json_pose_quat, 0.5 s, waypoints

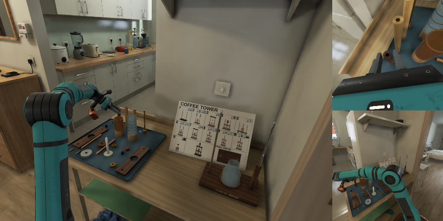R 868 -20 120, 13 -73 -67, -98 -18 0, 31. Base. Camera -217 -338 676, 90 -1 -44, 1 -100 4
{"arm": {"position": [0.868, -0.020, 0.120], "rotation": [0.261, 0.702, -0.585, 0.311], "gripper": 0.031}, "base": [0.000, 0.000, 0.000]}

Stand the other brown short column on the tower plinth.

{"arm": {"position": [0.868, -0.020, 0.145], "rotation": [0.255, 0.703, -0.585, 0.313], "gripper": 0.011}}
